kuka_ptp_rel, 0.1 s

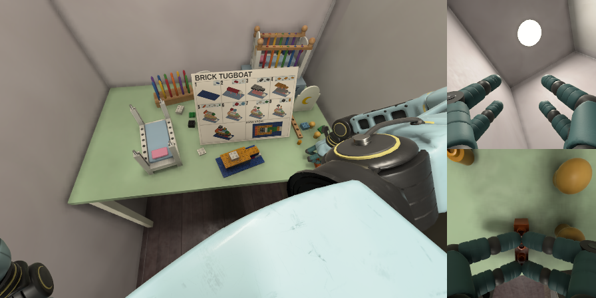R joints 42 107 -103 100 98 -31 113, 174 -569 15, 0 0 -100, -59 -81 0, 0, tips 19 -8 109, 19 8 109, -19 8 109, -19 -7 109. L joints -28 5 7 137 -9 64 99, 293 214 490, 14 -27 95, -2 -96 -27, 46, tips 19 31 131, 19 -31 131, -19 -31 131, -19 31 131. Torso joints 730. Base. Head -34 57. Camera 108 -40 657, 44 -31 -84, -57 -82 0

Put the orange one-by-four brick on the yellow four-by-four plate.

R: PTP_REL {A1 0.08, A2 1.01, A3 0.75, A4 0.83, A5 0.00, A6 -0.87, A7 -0.07}
R: SET_index({index_x 0.0, index_y -1.0, index_z -1.0})
R: SET_middle({middle_x 0.0, middle_y -1.9, middle_z -1.7})
R: SET_ring({ring_x 0.0, ring_y 1.0, ring_z 0.0})
L: GRIP(46.5)
